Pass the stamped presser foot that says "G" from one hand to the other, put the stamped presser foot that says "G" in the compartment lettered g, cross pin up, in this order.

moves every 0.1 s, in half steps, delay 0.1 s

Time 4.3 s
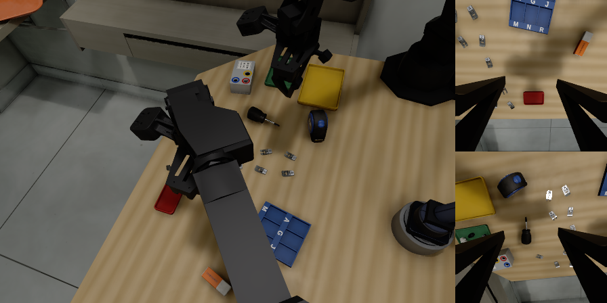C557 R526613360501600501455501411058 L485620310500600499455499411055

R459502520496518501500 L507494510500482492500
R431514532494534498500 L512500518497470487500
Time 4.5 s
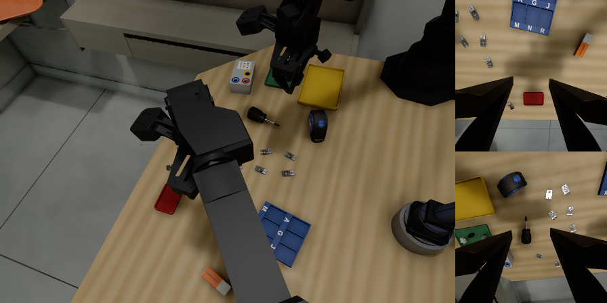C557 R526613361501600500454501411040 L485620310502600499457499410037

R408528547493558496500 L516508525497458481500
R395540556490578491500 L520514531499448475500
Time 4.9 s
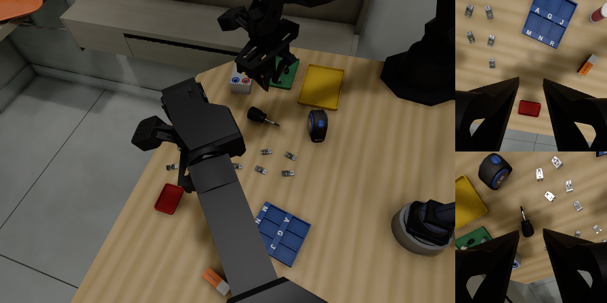C557 R513619367504600496429500430028 L488623313513599497478500402028

R408548545477606493500 L514516533503446474500
R414544538474608495500 L515518529505448474500
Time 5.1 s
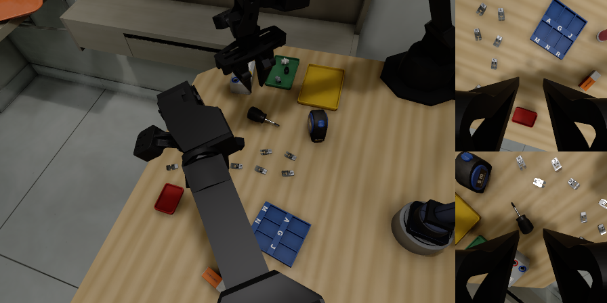C557 R505624371506599490412500453028 L490625315520598499494500400028

R422532532471606500500 L513506529509450476500
R429512530469606508500 L513488527513450477500
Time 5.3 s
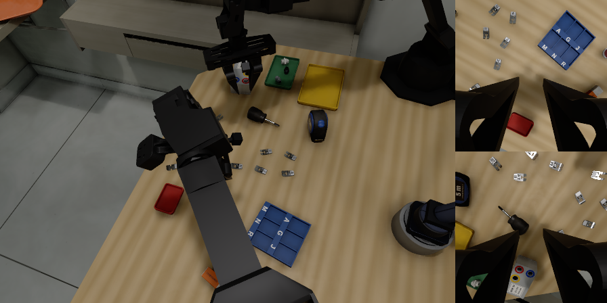C557 R499629374504598482402501481028 L491627318526596503508501400028

R436506528467606514500 L511482526517450478500
R445516526469606514500 L509482527519448476500
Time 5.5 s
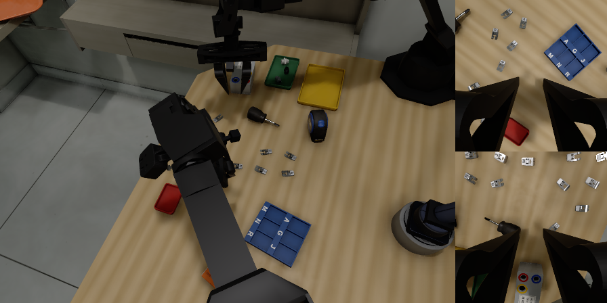C557 R494632376497597475401500510028 L492628320532594509521502402028

R448514523469602520500 L506482531521444477500
R451510519474596526500 L503480534525440476500
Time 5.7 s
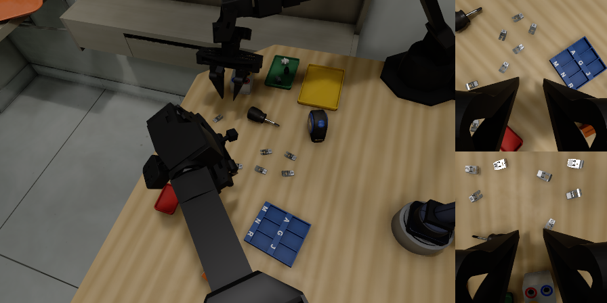C557 R490639378489595470408501539028 L493631322536592515535502406028

R458526515479580523500 L501480534527440478500
R469550514487558515500 L500480531526444480500
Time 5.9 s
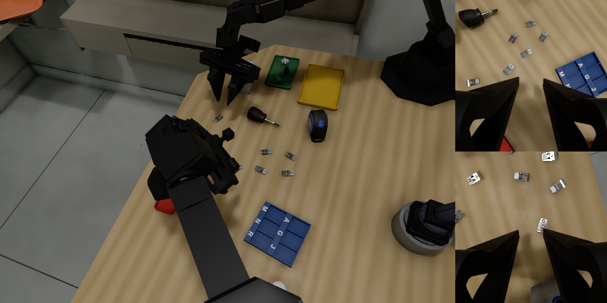C557 R486644379477592469421501561028 L493633324539588525550502413028

R480548511491536510500 L497474526525452484500
R487534509496520507500 L495470519522464489500
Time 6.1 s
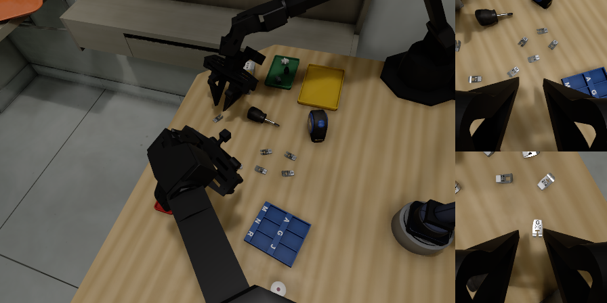C557 R484649380470590470431501573028 L494635326540585535562503422028

R494524507 L494464513518476495500
hold
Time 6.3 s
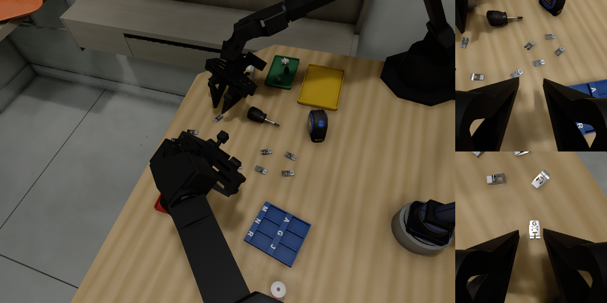C557 R484652380467590471435501576028 L493636328539582541569503428028

L496456505
hold
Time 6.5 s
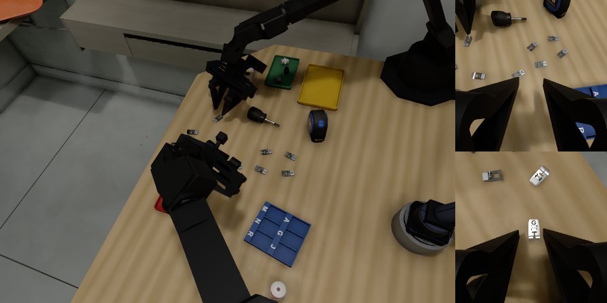C557 R484654381466590471435500576028 L493636328539581543571503430028

hold
R497498503
R496508505
R496518507
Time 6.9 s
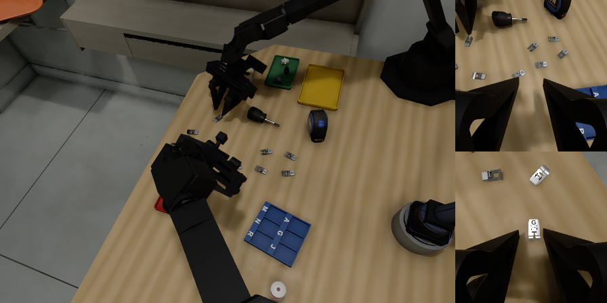C557 R484654381466590471435500576028 L493636328539581543572503430028

R495526509
R496526507
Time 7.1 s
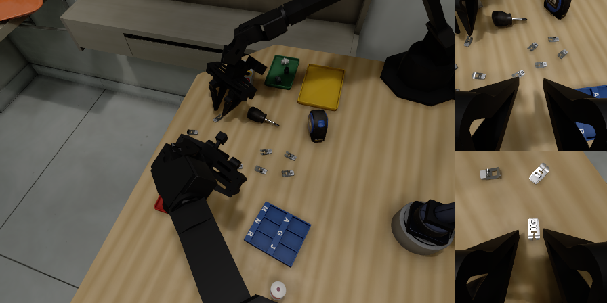C557 R484655381466590471436501576028 L493636328539581543572503430028

R499522504499502502500
R499514502
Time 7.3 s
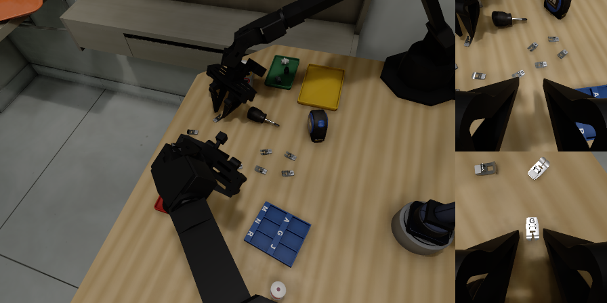C557 R483658381466590471436501576028 L493636328539581543572503430028

hold
hold
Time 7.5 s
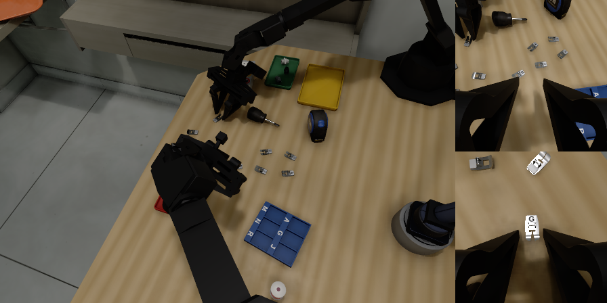C557 R484660382466590471436501577028 L493636328539581543572503430028

R498498499501500502472
hold
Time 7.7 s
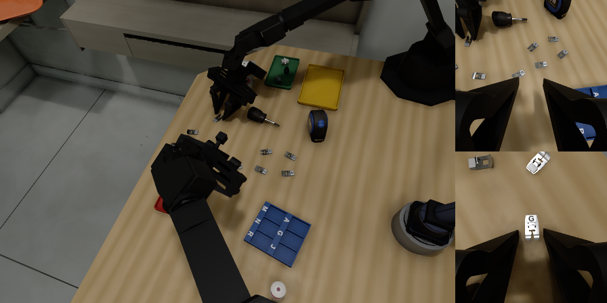C557 R484660382466590471436501577028 L493636328539581543572503430028

hold
R496500505501502502500
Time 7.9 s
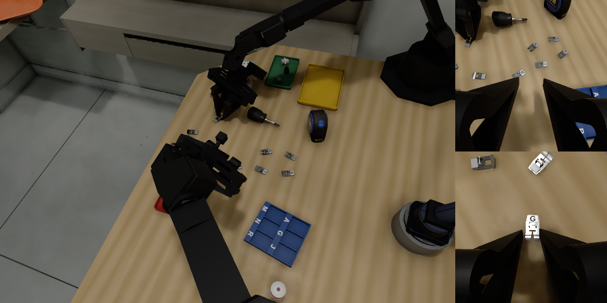C557 R484660381466590471436501577016 L493636328539581543572503430028

hold
hold
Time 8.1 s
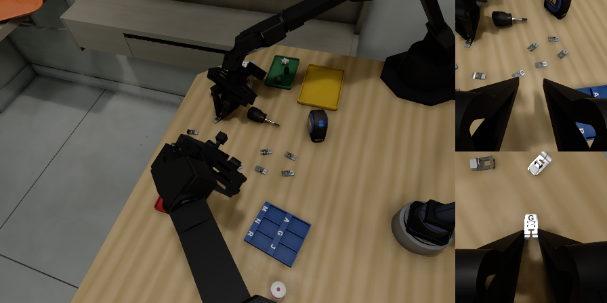C557 R483660381465589471436500577015 L493636328539581543572503430028

hold
R495458496498500506500 L499468510506500502500
R494420486497500510500 L502480515504500501500
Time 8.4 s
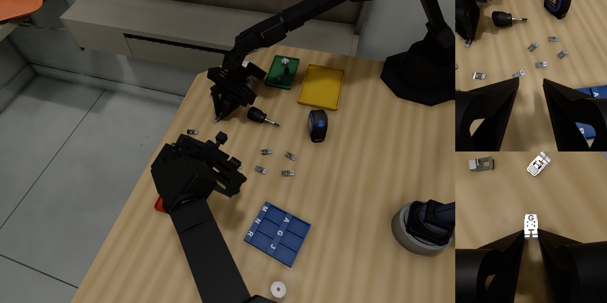C557 R483660381465589471436500577015 L493636328539581543572503430028

R507400469497496510500 L503484526
R522384446499492510500 L505490533
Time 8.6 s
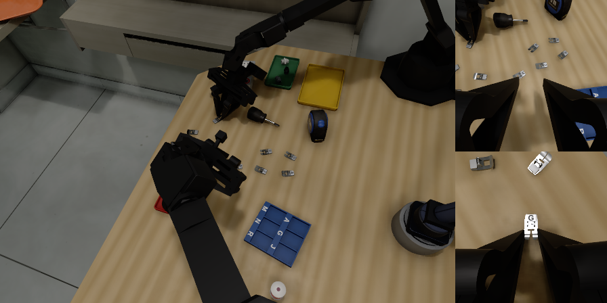C557 R484660381466590471436501577015 L493635329539581544572503431028

R539376413499486510500 L506494539502502501500
R555384387500482508500 L505494541
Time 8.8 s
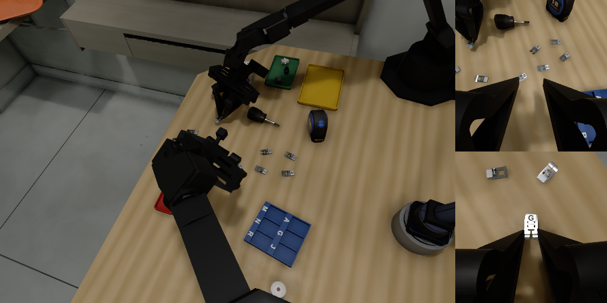C557 R486654377467590471435501576015 L493636331539581544572503431028

R563396372500480506500 L503496540
R562404370500478508500 L503498540
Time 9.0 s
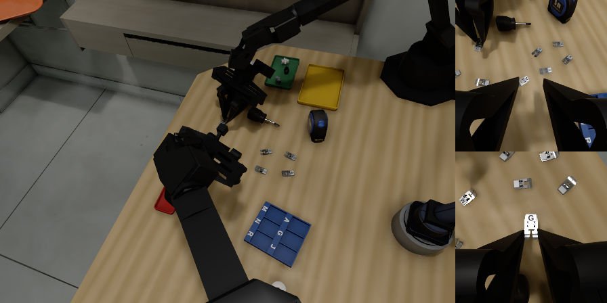C557 R490650369469590469432501573015 L494636334539581543572503430028

R552408382497480510500 L504498537
R537408398497482512500 L505496533
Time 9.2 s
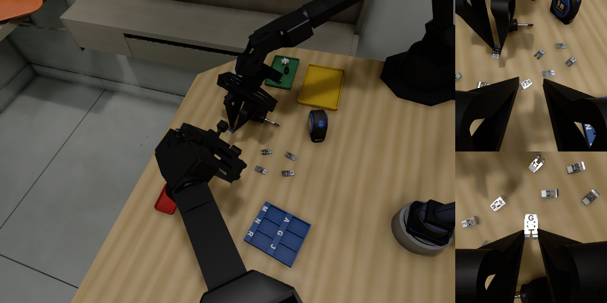C557 R495646359471590468428501569015 L494637336539581543572503430028

R523412425 L507496527
R508414448497492512500 L506494523
